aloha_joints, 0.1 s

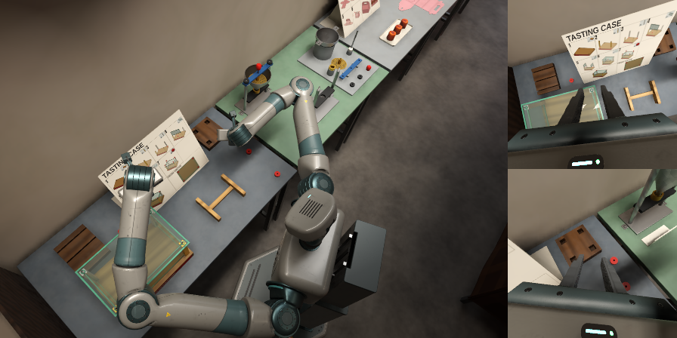R joints 110 68 -103 137 65 -105 -52, 516 -444 119, 41 -46 -79, -86 -48 -17, 42. L joints 111 20 -71 88 -83 100 43, 634 26 338, 29 -18 -94, -48 -88 2, 42. Torso joints 613. Base. Camera 175 399 1437, 11 -47 -87, -94 -33 6
[1.942, 0.348, -1.243, 1.528, -1.451, 1.751, 0.746, 0.33, 1.928, 1.188, -1.794, 2.392, 1.131, -1.827, -0.909, 0.33, 0.613, 0.000, 0.000, 0.000]

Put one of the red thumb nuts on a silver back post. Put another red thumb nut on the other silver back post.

[1.867, 0.350, -1.299, 1.474, -1.485, 1.743, 0.719, 0.33, 1.902, 1.286, -1.828, 2.404, 1.136, -1.837, -1.032, 0.33, 0.613, 0.000, 0.000, 0.000]
